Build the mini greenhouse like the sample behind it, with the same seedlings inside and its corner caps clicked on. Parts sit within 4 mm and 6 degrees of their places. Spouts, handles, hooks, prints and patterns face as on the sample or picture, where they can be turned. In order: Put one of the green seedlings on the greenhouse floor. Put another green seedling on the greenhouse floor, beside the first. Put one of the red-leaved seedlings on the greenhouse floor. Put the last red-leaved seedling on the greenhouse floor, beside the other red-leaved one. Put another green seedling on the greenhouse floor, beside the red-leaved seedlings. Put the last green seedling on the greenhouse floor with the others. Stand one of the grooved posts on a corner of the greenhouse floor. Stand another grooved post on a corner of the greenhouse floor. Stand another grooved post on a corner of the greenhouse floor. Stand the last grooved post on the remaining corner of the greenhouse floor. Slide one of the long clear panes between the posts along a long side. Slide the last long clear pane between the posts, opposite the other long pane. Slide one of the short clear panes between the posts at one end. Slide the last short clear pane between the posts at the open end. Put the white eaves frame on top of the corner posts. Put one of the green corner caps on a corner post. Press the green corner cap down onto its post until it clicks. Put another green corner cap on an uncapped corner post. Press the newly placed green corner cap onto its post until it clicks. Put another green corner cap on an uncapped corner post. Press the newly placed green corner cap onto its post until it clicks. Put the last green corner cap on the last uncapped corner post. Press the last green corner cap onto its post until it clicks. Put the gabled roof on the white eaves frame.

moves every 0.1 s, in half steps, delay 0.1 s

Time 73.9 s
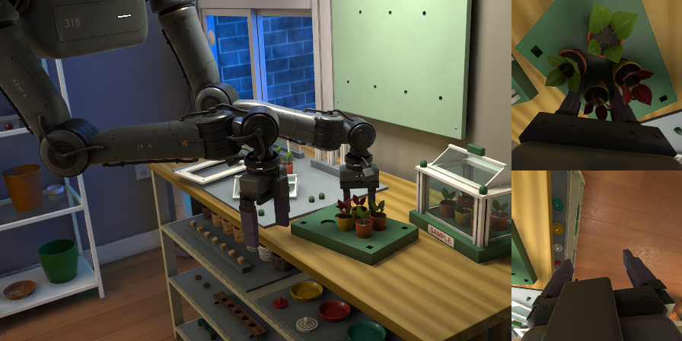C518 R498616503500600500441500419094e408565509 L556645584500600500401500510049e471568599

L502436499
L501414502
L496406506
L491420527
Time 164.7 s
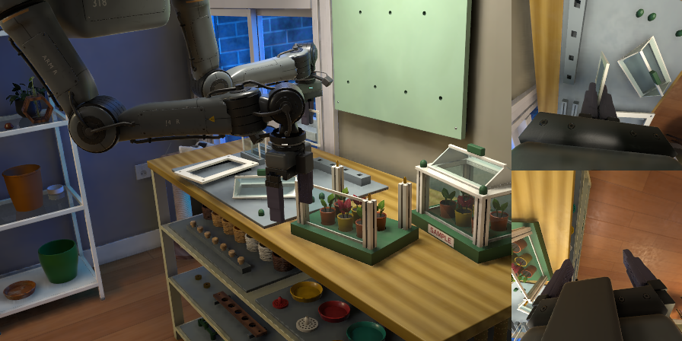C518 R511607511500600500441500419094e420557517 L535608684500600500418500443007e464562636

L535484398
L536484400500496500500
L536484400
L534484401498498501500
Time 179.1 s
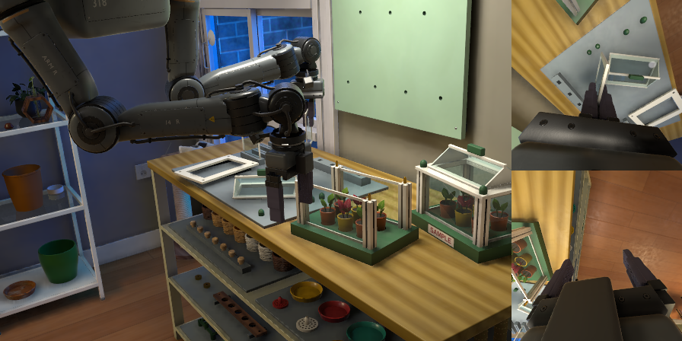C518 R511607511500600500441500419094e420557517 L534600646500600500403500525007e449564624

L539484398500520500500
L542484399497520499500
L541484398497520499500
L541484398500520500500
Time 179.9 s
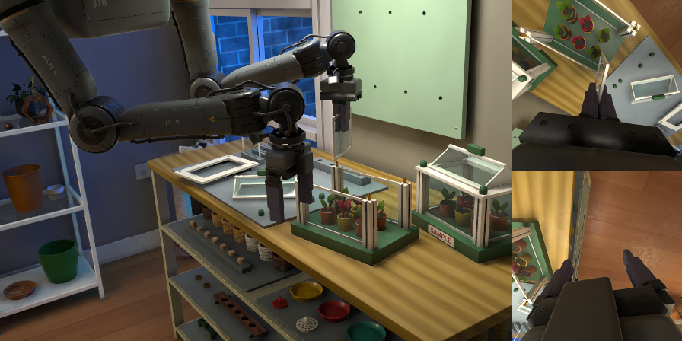C518 R511607511500600500441500419094e420557517 L552593601499600500415499553007e468564622

L541484398499522498500
L540484400500522500500
L540484400500520500500
L541490398497520499500
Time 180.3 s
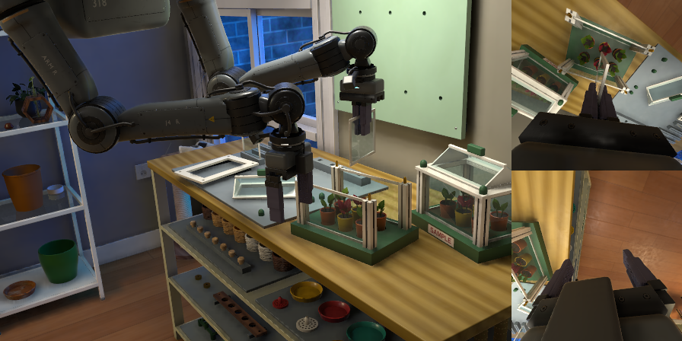C518 R511607511500600500441500419094e420557517 L561590578500600501425499566007e482561613

L539500401497518499500
L531522418500516500500
L522542445500512500500
L511554472
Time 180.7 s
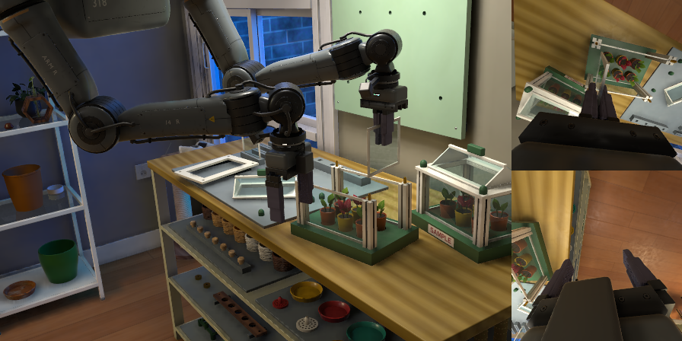C518 R511607511500600500441500419094e420557517 L568594560499600501434499575007e491556603

L501554493
L498534501
hold
hold
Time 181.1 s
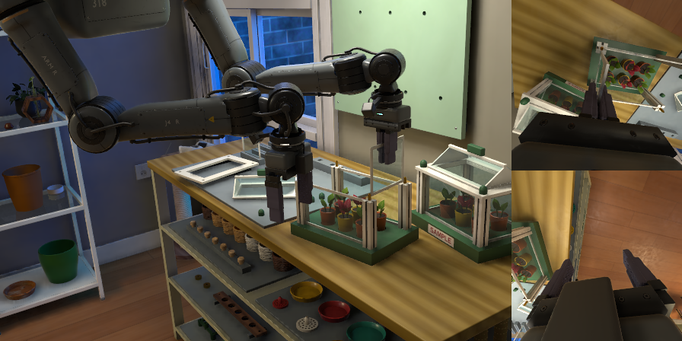C518 R511607511500600500441500419094e420557517 L569601559500600500434500575007e490557602

hold
hold
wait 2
L501502502497500504500
L501506502495500504500
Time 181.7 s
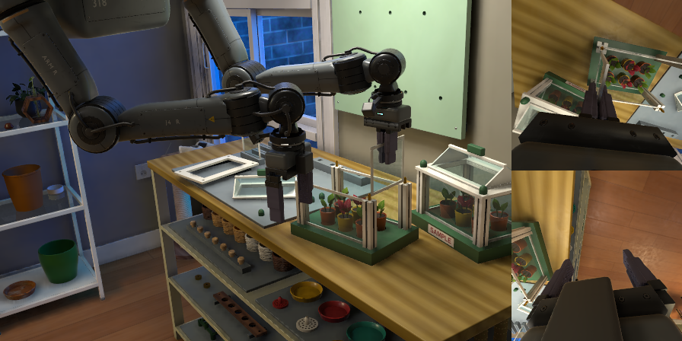C518 R511607511500600500441500419094e420557517 L569602559499600499434500575007e490557602

L503504501494500505500
L503504501495500504500
L504506503
L504508503
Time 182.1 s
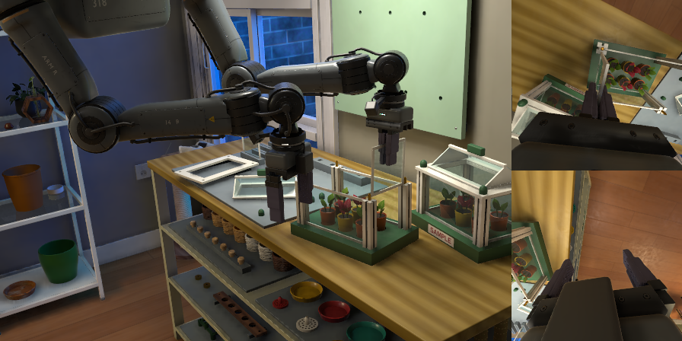C518 R511607511500600500441500419094e420557517 L569603559496600496434500575007e490556600

L501508502501500497500
L497506499505500496500
L496506497506500495500
L498506496505500496500
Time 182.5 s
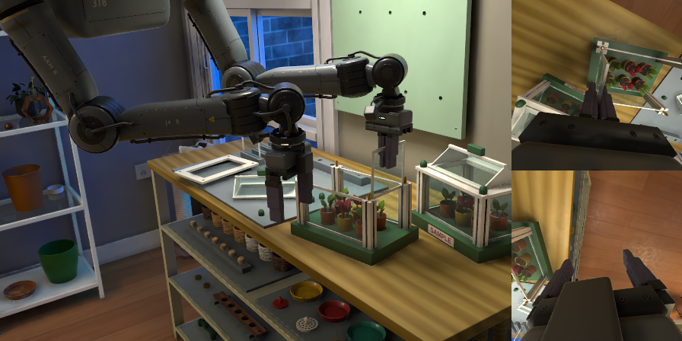C518 R511607511500600500441500419094e420557517 L569605559498600499434500575007e490557601

L499502498503500496500
hold
L500500500
hold
L500504500
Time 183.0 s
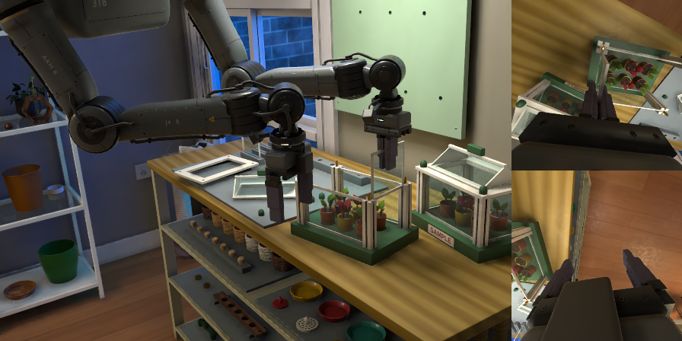C518 R511607511500600500441500419094e420557517 L569605559500600500434500575007e490557602

L500520500
L500540500
L498552501
L499558498
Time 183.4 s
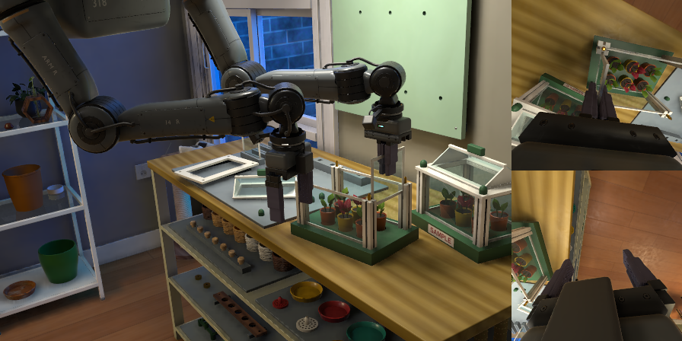C518 R511607511500600500441500419094e420557517 L569611559500600500434500575007e489557602

L499560498
L500560500
L500556500
L500548500
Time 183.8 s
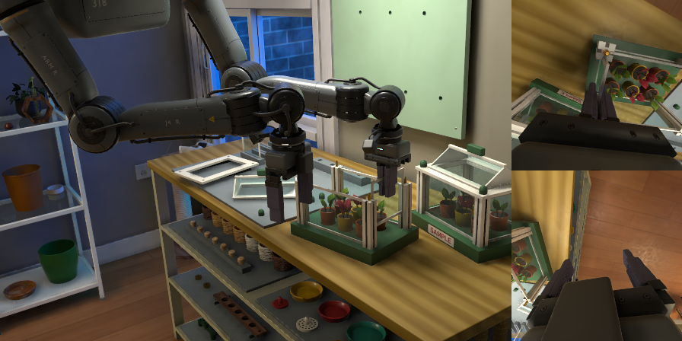C518 R511607511500600500441500419094e420557517 L569625559500600500434500575007e490556600

L499536498
L500524500
L500512500
hold
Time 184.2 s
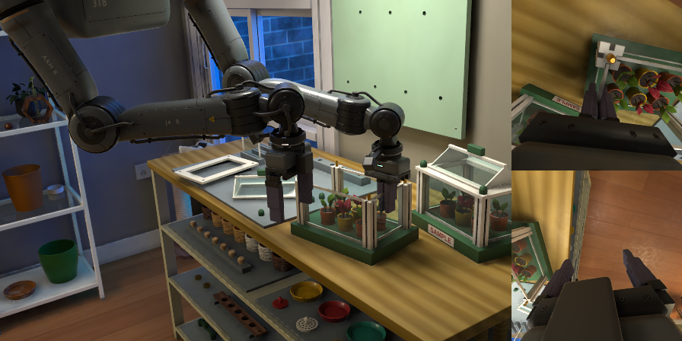C518 R511607511500600500441500419094e420557517 L568632559500600500434500575007e490556599

L500500500
hold
L500500500500500500510
L500500500500500500508
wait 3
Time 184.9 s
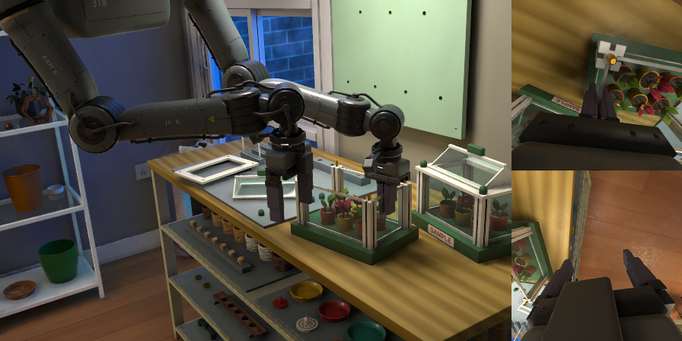C518 R511607511500600500441500419094e420557517 L569632559500600500434500575017e490556599

hold
hold
hold
L500470500
L500438500
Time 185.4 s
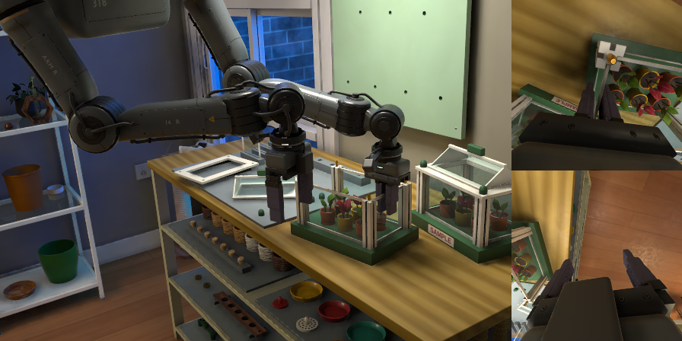C518 R511607511500600500441500419094e420557517 L568632559500600500434500575015e490556600

L499420503
L495414509500498500500
L486428531500494500500
L474452557501488502511
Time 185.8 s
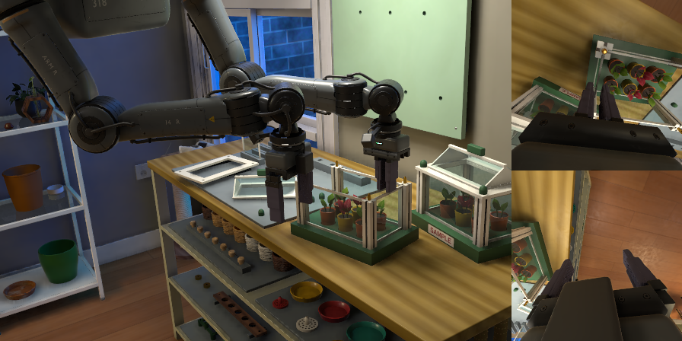C518 R511607511500600500441500419094e420557517 L568614560501600500433501575015e486558604

L464476582501482502500
L462492594500480500500
L457502599501480502500
L455506600501478502500e435514536
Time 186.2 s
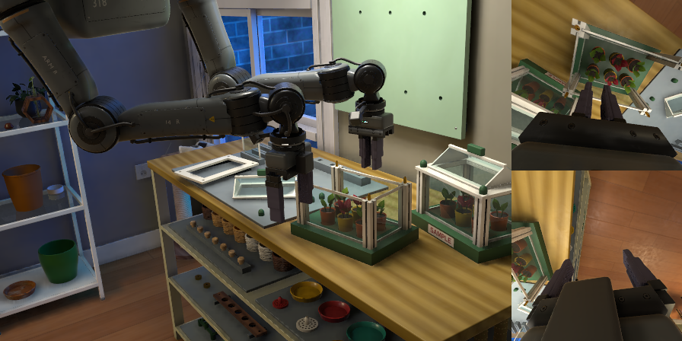C518 R511607511500600500441500419094e420557517 L560609579501600500424501565026e475563614

L457506599500478500500e433510531
L457506599500480500500
L457506599501480502500
L458506596501478502500
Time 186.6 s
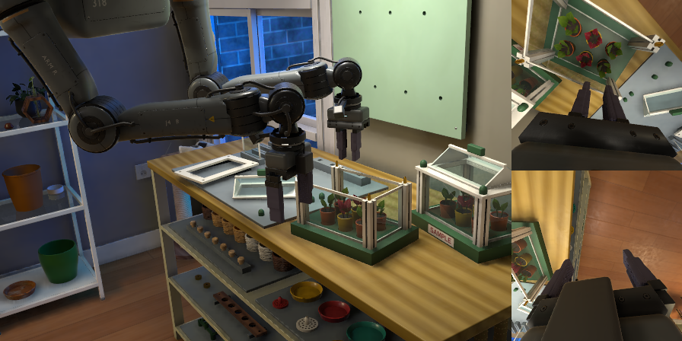C518 R511607511500600500441500419094e420557517 L550610601500600499414500552026e460564620

L458506596502478499500
L457504599502480499500
L457504599500480500500
L458506596501478502500
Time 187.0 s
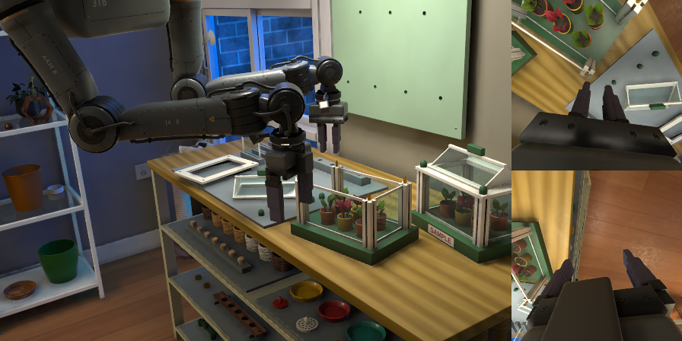C518 R511607511500600500441500419094e420557517 L540611623500600500407500537026e449564621

L458506596501478502500
L457504599500480500500
L458504596502480499500
L458504596503478501500
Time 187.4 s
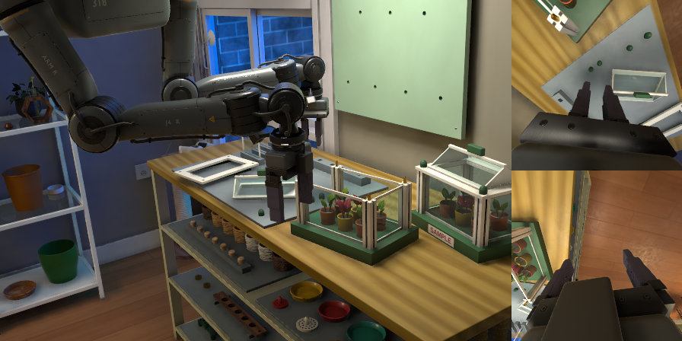C518 R511607511500600500441500419094e420557517 L530612645500600499402500521026e444563617

L459504598501478502500
L459506598500480500500
L459506598500480500500
L459504598503480501500
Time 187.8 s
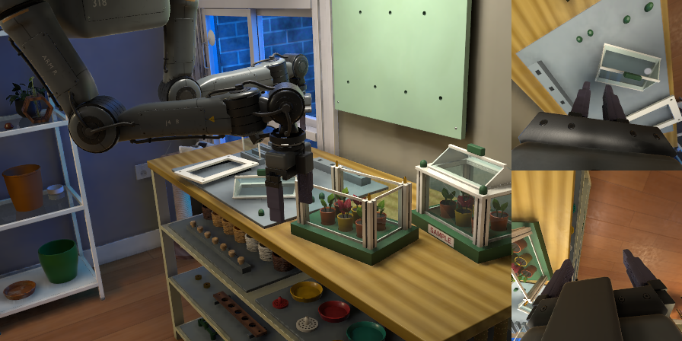C518 R511607511500600500441500419094e420557517 L521613667500600499400500505026e448564615

L459504598503478501500
L457504599500478500500
L457504599500480500500
L459504598502480499500
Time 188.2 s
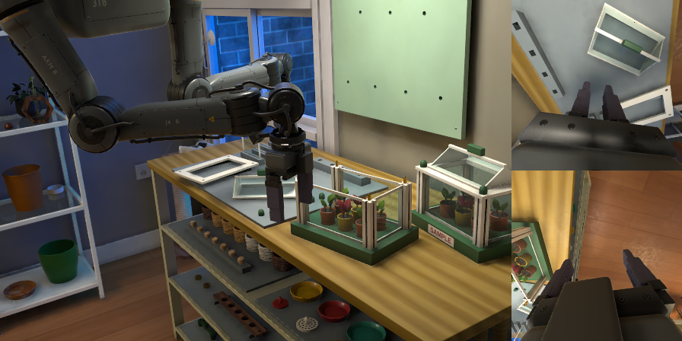C518 R511607511500600500441500419094e420557517 L511614689500600499401500488026e455564621

L456504597503478501500
L456504597501478502500
L457502599500480500500
L459502598500480500500
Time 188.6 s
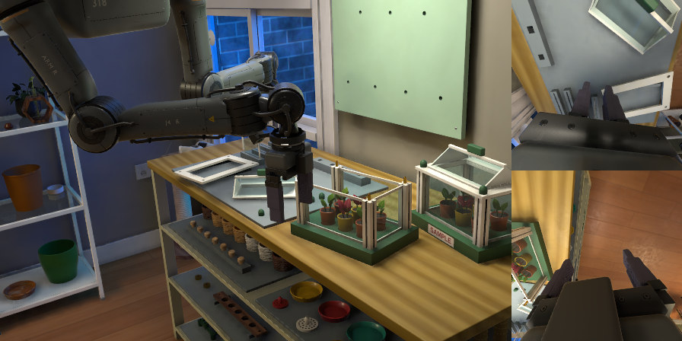C518 R511607511500600500441500419094e420557517 L501615710500600499404500472026e462563632

L459504598501478502500
L457506599503478501500
L456508597503480501500
L460514591500482500500
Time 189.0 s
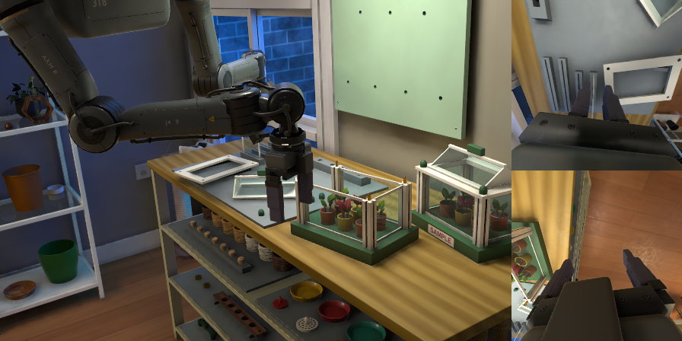C518 R511607511500600500441500419094e420557517 L492616732500600500410500457026e467558649

L472524565500486500500
L484530537503492501500
L491524513
hold
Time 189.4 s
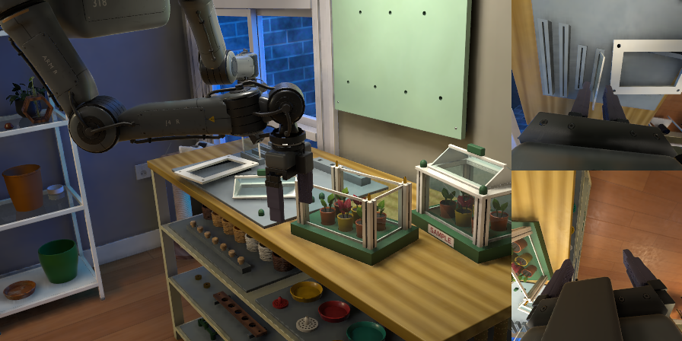C518 R511607511500600500441500419094e420557517 L486622745500600499414500449026e470554658

L501500502
hold
hold
hold
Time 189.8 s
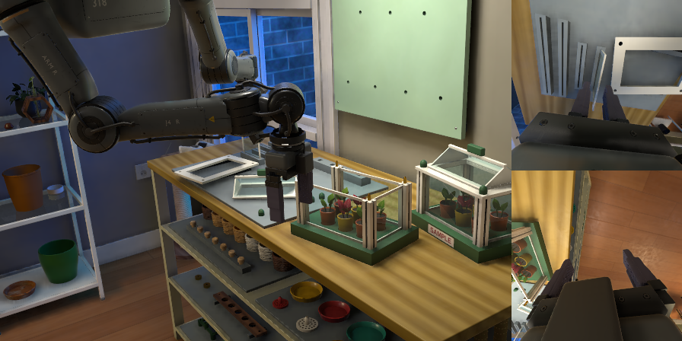C518 R511607511500600500441500419094e420557517 L486622745500600500414500449026e470554658

hold
L500520500
L502540499
L502554499
L502558499
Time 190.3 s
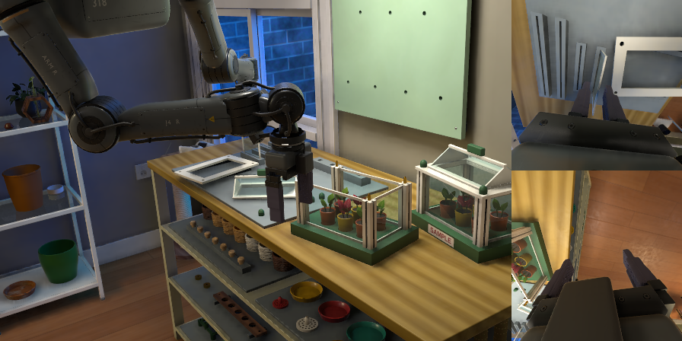C518 R511607511500600500441500419094e420557517 L486628745500600500414500449026e472553659

L500548500
L500532500
L500516500
hold
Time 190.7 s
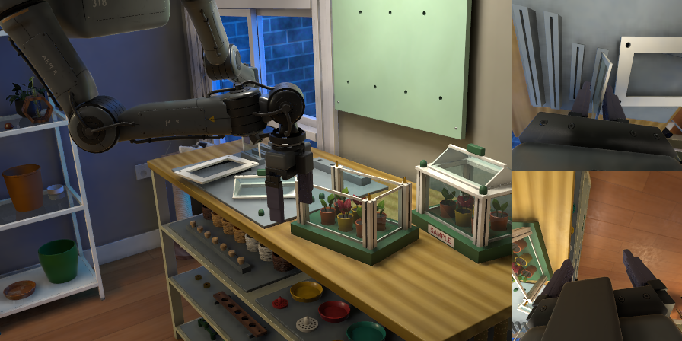C518 R511607511500600500441500419094e420557517 L486637745500600500414500449026e473551662

hold
L500500500500500500474
hold
hold
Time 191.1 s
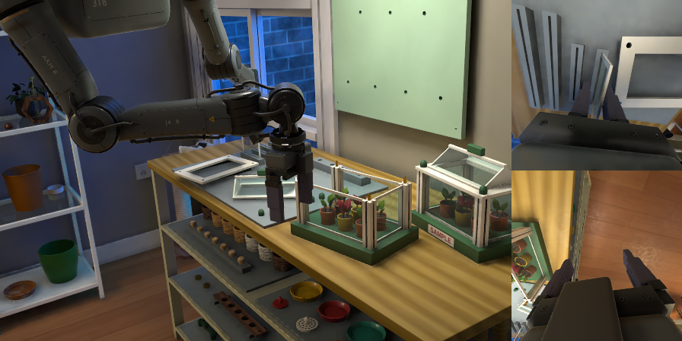C518 R511607511500600500441500419094e420557517 L486638745500600500414500449024e473551662

hold
hold
hold
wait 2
L501476502
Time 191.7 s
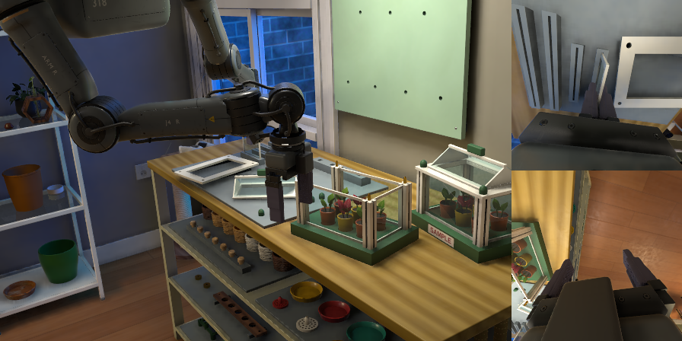C518 R511607511500600500441500419094e420557517 L486638745500600500414500449007e473551662

L501454502
L500450500
L500458500
L501476497
